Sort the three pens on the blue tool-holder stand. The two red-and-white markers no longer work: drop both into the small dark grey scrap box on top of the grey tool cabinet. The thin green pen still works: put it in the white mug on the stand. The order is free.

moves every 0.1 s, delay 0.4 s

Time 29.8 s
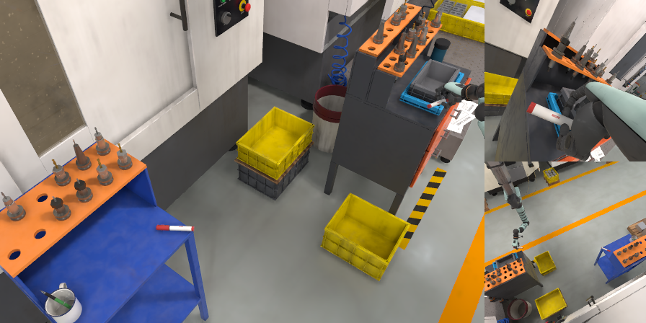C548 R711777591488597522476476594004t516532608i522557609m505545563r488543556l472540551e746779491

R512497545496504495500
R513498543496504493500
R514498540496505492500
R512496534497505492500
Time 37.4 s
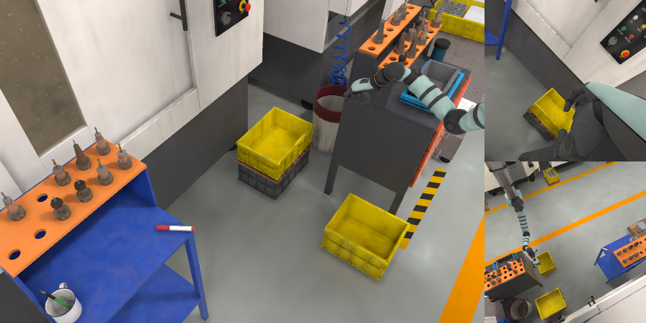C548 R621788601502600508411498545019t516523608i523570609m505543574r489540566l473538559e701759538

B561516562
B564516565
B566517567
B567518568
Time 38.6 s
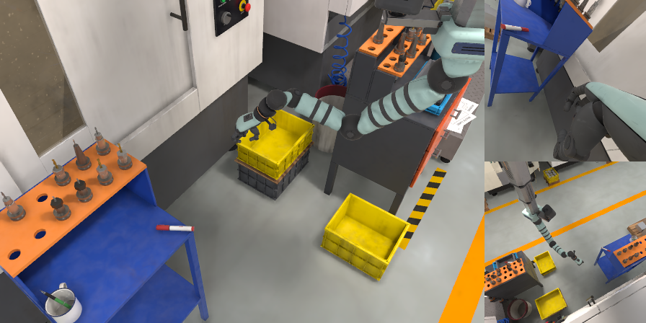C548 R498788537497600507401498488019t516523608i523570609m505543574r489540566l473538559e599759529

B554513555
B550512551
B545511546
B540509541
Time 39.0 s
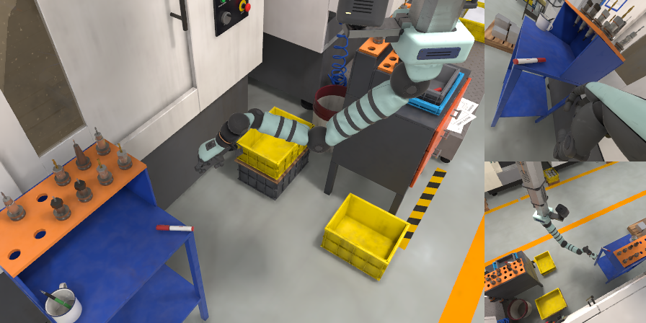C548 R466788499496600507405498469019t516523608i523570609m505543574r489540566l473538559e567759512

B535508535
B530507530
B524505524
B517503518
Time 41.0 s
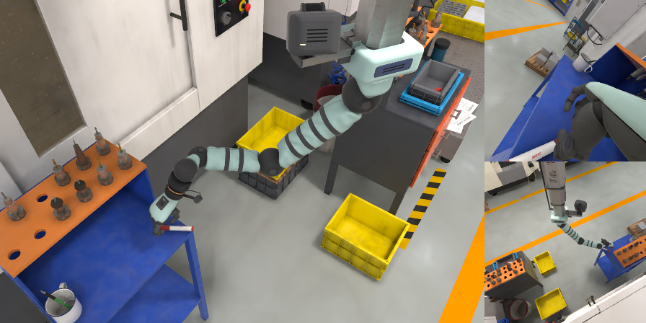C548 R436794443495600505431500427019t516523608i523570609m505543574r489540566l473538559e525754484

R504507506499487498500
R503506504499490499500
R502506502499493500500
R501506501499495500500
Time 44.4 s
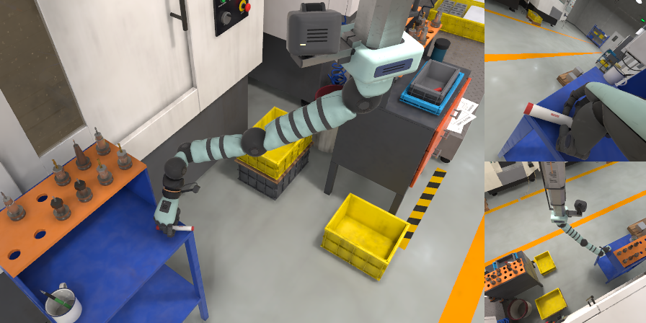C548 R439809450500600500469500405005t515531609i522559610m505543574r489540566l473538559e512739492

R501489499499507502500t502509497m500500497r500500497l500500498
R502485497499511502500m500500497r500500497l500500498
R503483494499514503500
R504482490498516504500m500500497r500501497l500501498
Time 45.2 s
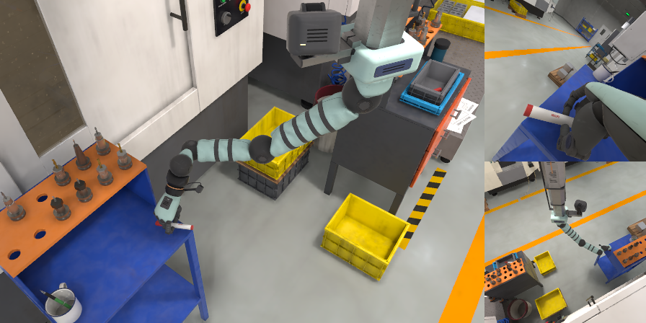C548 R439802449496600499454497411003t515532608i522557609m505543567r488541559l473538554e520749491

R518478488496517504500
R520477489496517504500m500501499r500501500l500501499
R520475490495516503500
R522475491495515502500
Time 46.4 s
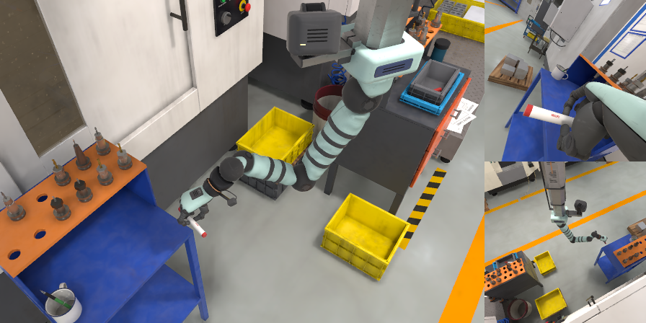C548 R459776436479597491410477462004t515532608i522557609m505545562r488543556l472540551e554772480

B494499495
B489498488
B484497482
B478495477
B472494472
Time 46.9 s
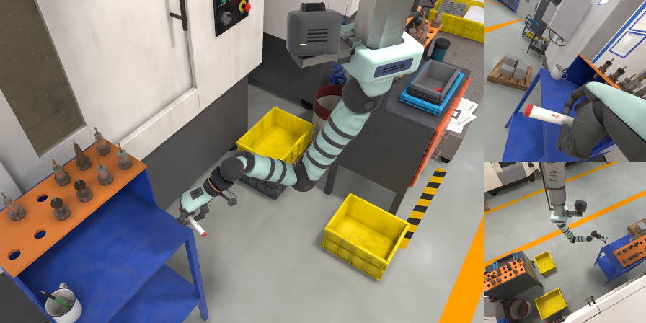C548 R459775436479597491410477462004t515532608i522557609m505545562r488543556l472540551e554772480

B466494466
B461494460
B457493455
B453492451
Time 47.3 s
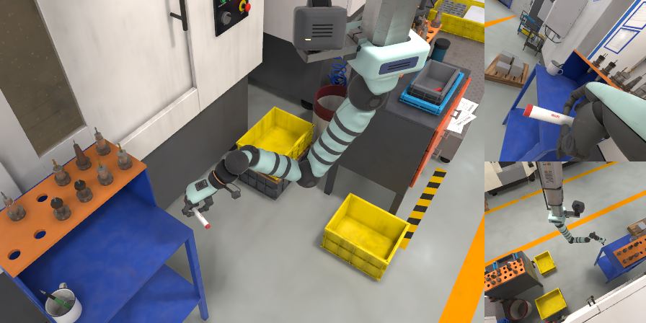C548 R462775446479597492409477467004t515532608i522557609m505545562r488543556l472540551e560772486

B448492447
B445492444
B441491440
B438491437
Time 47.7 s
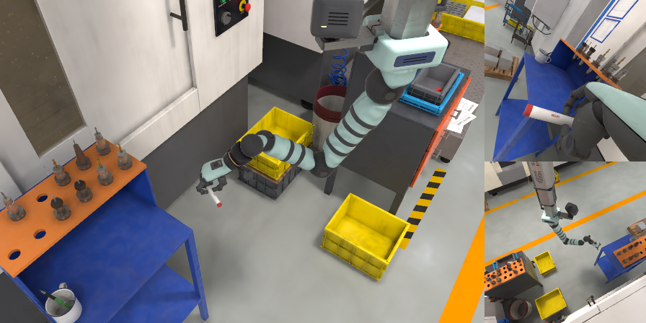C548 R473776470478597494405477478004t515532608i522557609m505545562r488543556l472540551e575772498

B436491434
B434491431
B432490430
Rt503510496i499491495 B430490429
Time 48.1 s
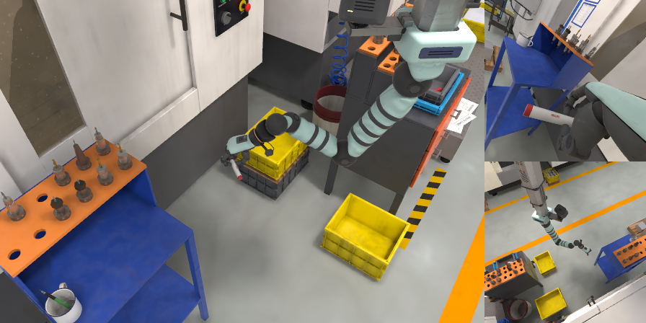C548 R494776502477597498403477495004t515532608i522557609m505545562r488543556l472540551e599772512

B429490428
B429490427
B430490428
B430491429
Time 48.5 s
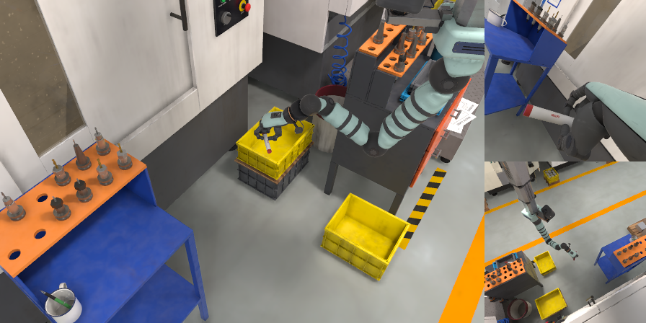C548 R526776536478597503404477516004t515532608i522557609m505545562r488543556l472540551e631772523

B431491429
B433490431
B435490433
B437491435
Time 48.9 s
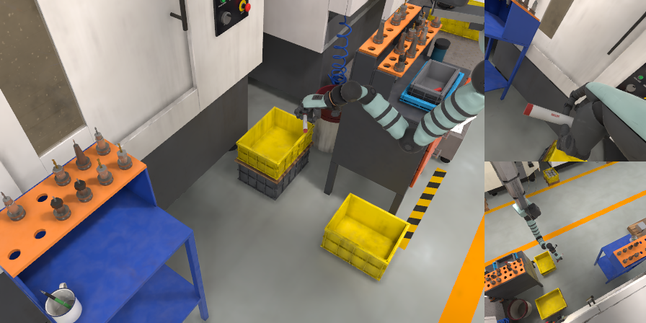C548 R568776563479597508410477537004t515532608i522557609m505545562r488543556l472540551e667772527

B440491438
B444491442
B447492446
B451493450
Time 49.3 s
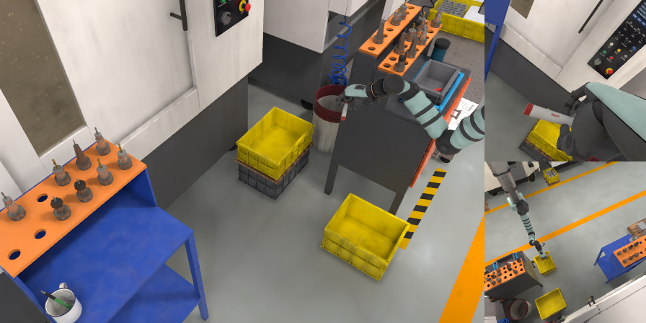C548 R612776580481597512420477555004t515532608i522557609m505545562r488543556l472540551e701772523

B456493455
B461493460
B465494464
B470495469
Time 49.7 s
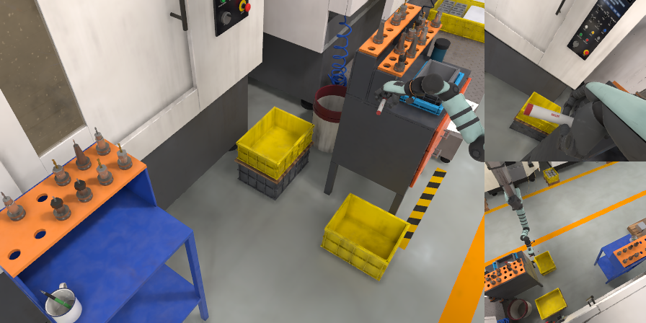C548 R652776586484597516431477569004t515532608i522557609m505545562r488543556l472540551e728772514

B476495475
B482496481
R500499501 B487497487
B493499493
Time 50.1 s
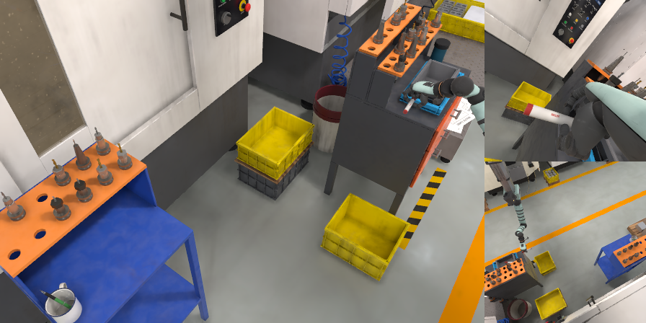C548 R680776585486597518441477577004t515532608i522557609m505545562r488543556l472540551e747772504

hold
hold
hold
hold
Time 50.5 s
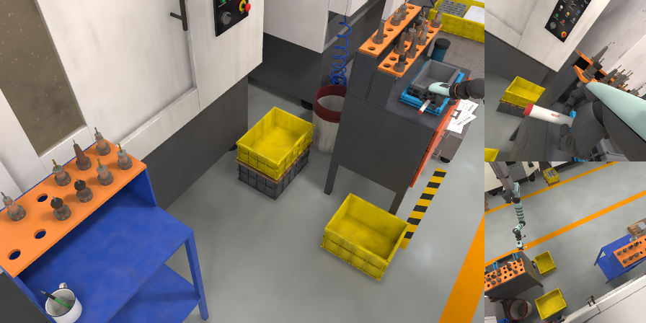C548 R694776584487597519446477581004t515532608i522557609m505545562r488543556l472540551e755772499

hold
R504501508500501500500
R508502517499502500500
R512502527499504500500
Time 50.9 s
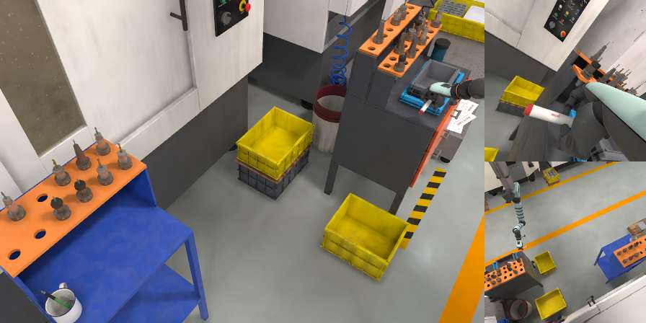C548 R695776584487597519446477581004t515532608i522557609m505545562r488543556l472540551e756772498

R516502535498505500500
R519503539497506499500
R522502544497508498500
R522502543496508498500
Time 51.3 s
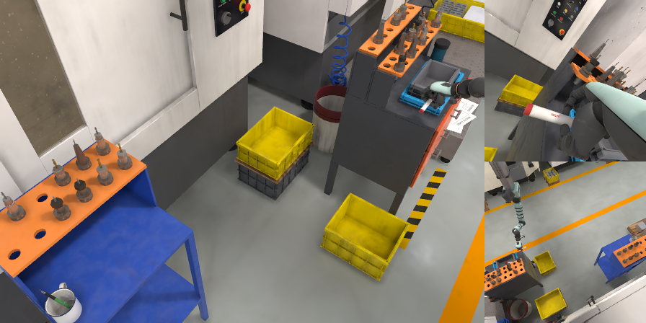C548 R696776587488598518447478582004t515532608i522557609m505545562r488543556l472540551e756772500

R523502543496508498500
R524501544496508498500
R523502542496508499500
R524503542497508499500
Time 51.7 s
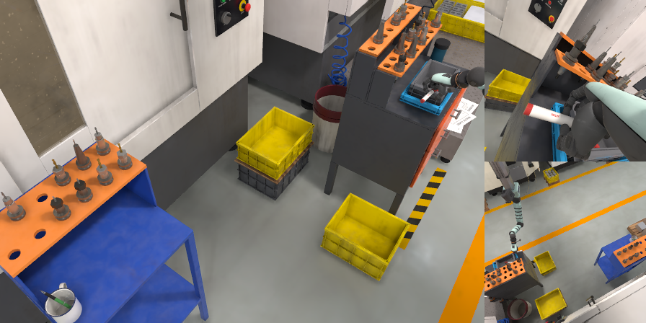C548 R704778605490598515455482588004t515532608i522557609m505545562r488543556l472540551e755767510

R524507540497507499500
R520515535496507499500
R516521528496506498500
R508524517497505497500
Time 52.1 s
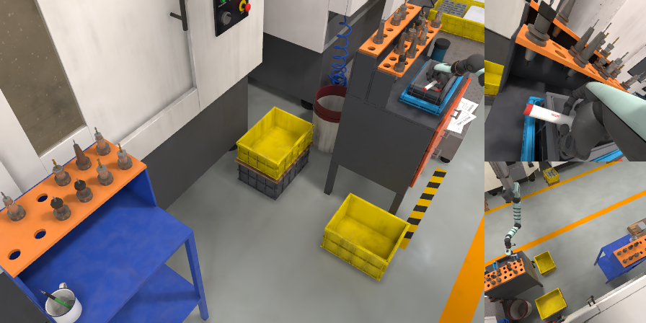C548 R715779624494599509466490593004t515532608i522557609m505545562r488543556l472540551e755759523

R504525509498504497500
R500521503499503498500
R499515500499502498500
R499508499
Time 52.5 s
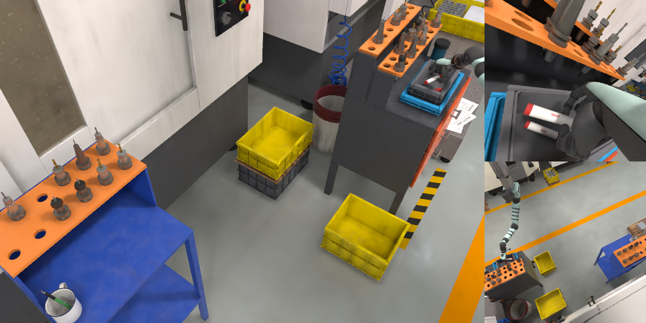C548 R724785639496600503475497597004t515532608i522557609m505545562r488543556l472540551e755749533

hold
hold
hold
hold
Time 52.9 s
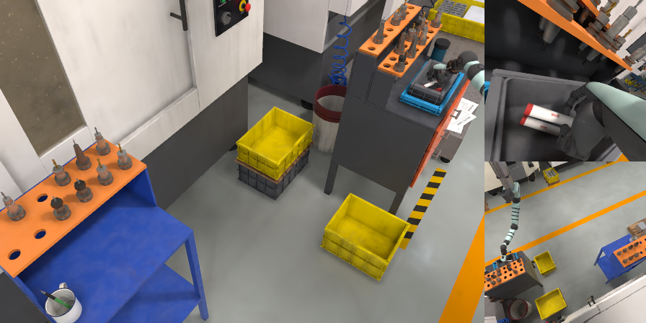C548 R725794642500600500480500598004t515532608i522557609m505545562r488543556l472540551e752746535

hold
R500499500t502505498i500495498
Rt501500500i500499500
R500498500t500499500i500501500
R500496500
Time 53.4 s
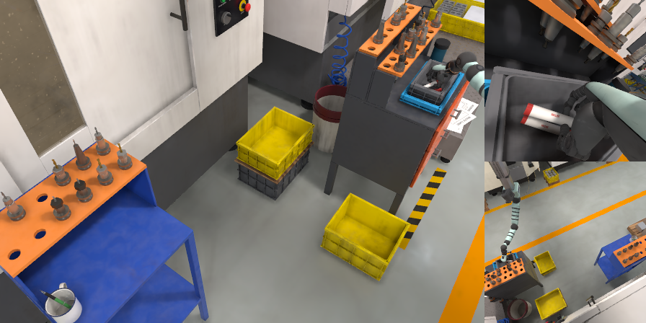C548 R725794641500600500480500598004t515532608i522557609m505545562r488543556l472540551e752746535

R501491500500499502500t500500499i500501499
R502484500500498505500t500499499
R507474497500498505500t500495500i501505500m500500501
R511466493499497505500t500491500i501511500m500499505r500498504l500499504
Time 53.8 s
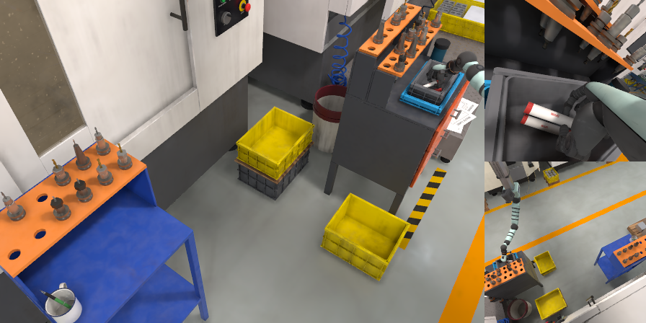C548 R725794641500600500480500598007t516530608i522559610m505545562r488543556l472540551e752746535

R515465490499497504500t500490501i501512500m500499506r500497506l501498505
R519467488500498503500t500491500i501511500m500500506r500497507l501498506
R516473488501498502500t500495500m500500506r500499505l500499504
R513478490t500498500m500499505r500500504l500500503
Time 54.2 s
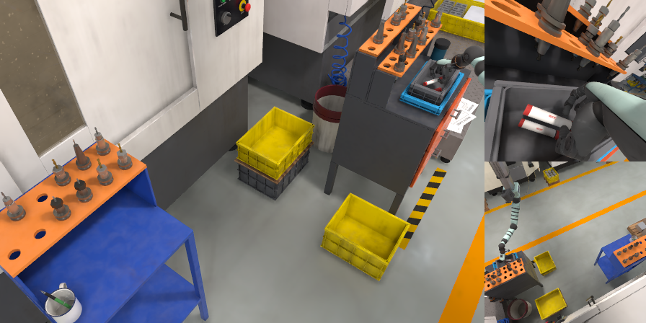C548 R726784640494600500478499597012t515527608i522562609m505545563r488543556l472540551e756747535

R510483492500500500500m500499504l500500502
R508488495500500500500
R504494497
hold
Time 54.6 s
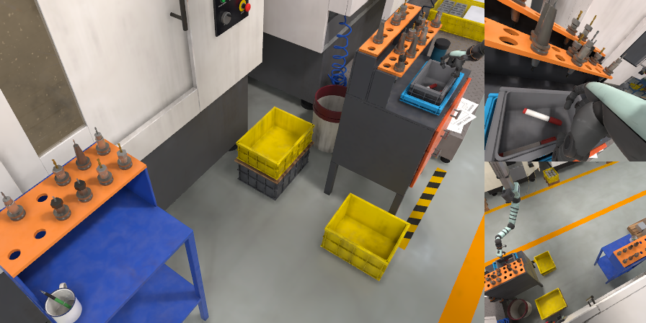C548 R733771635491600501474497597028t515517608i524575609m505544571r489540564l473538558e765746537

hold
R500500500500500500500
R500500500
hold
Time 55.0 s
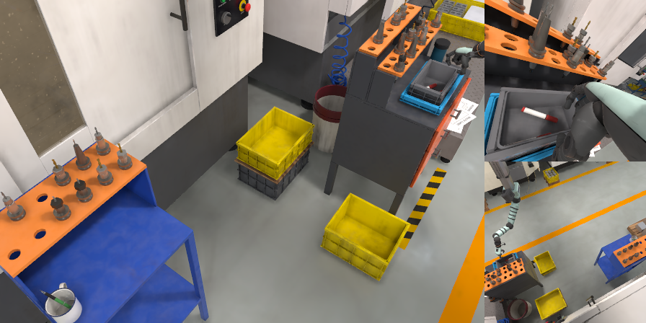C548 R736766633491600501474496597027t515517608i524576609m505543574r489540566l473538559e768744539

hold
hold
hold
hold
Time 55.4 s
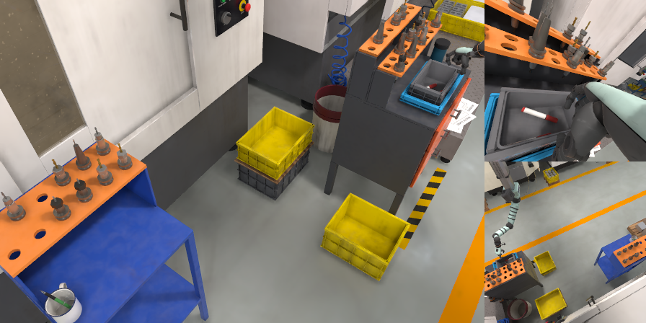C548 R736766633491600501474496597027t515517608i524576609m505543574r489540566l473538559e768743539

hold
hold
hold
hold
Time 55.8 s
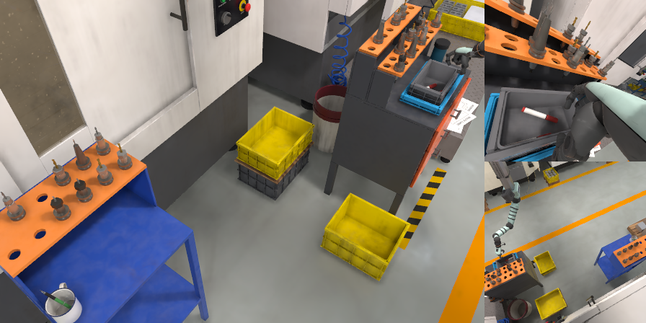C548 R736766633491600501474496597027t515517608i524576609m505543574r489540566l473538559e768743539

done
